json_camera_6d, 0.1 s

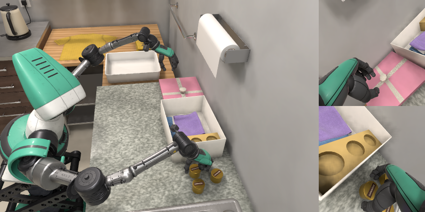R 150 256 1033, -11 79 60, 92 -15 37, 68, tips 15 6 125, 24 88 126, 6 88 125, -10 40 66, -21 39 60. L 50 -201 1344, 13 77 62, -99 5 14, 29, tips 15 -25 124, 21 -68 126, 4 -69 126, -13 -69 121, -28 -71 109. Base. Camera 890, 0 -77 -64
{"right": {"position": [0.150, 0.256, 1.033], "rotation": [-0.384, -0.592, 0.709, 0.916, -0.151, 0.370], "gripper": 0.068, "thumb": [0.015, 0.006, 0.125], "index": [0.024, 0.088, 0.126], "middle": [0.006, 0.088, 0.125], "ring": [-0.010, 0.040, 0.066], "little": [-0.021, 0.039, 0.060]}, "left": {"position": [0.050, -0.201, 1.344], "rotation": [-0.079, 0.636, -0.768, -0.989, 0.049, 0.142], "gripper": 0.029, "thumb": [0.015, -0.025, 0.124], "index": [0.021, -0.068, 0.126], "middle": [0.004, -0.069, 0.126], "ring": [-0.013, -0.069, 0.121], "little": [-0.028, -0.071, 0.109]}, "base": [0.000, 0.000, 0.000]}

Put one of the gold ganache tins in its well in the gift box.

{"right": {"position": [0.149, 0.258, 1.035], "rotation": [-0.385, -0.591, 0.709, 0.916, -0.152, 0.371], "gripper": 0.068, "thumb": [0.015, 0.005, 0.125], "index": [0.024, 0.089, 0.126], "middle": [0.006, 0.088, 0.125], "ring": [-0.010, 0.040, 0.066], "little": [-0.021, 0.040, 0.060]}, "left": {"position": [0.050, -0.201, 1.344], "rotation": [-0.079, 0.636, -0.767, -0.989, 0.049, 0.143], "gripper": 0.028, "thumb": [0.015, -0.025, 0.124], "index": [0.021, -0.068, 0.126], "middle": [0.004, -0.069, 0.125], "ring": [-0.013, -0.069, 0.121], "little": [-0.028, -0.071, 0.109]}, "base": [0.000, 0.000, 0.000]}
